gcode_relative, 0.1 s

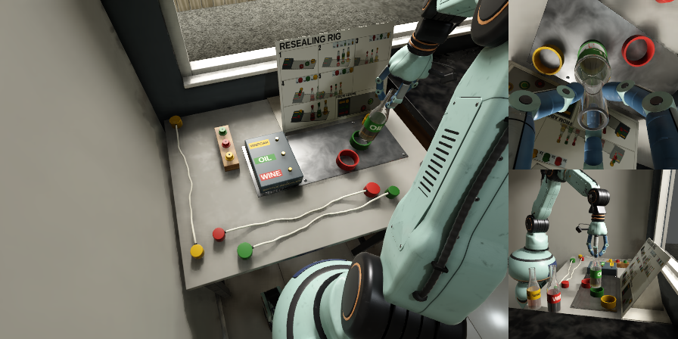R 427 -324 217, -1 0 -100, 0 100 0, 21, tips 0 -19 146, 16 9 146, -15 9 146. Base. Head -17 59. Camera 35 191 698, 49 -15 -86, -29 -96 0

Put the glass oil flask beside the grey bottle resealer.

G91 G1 X3.2 Y1.0 Z-0.7 A0.0 B0.0 C0.0 S5.9
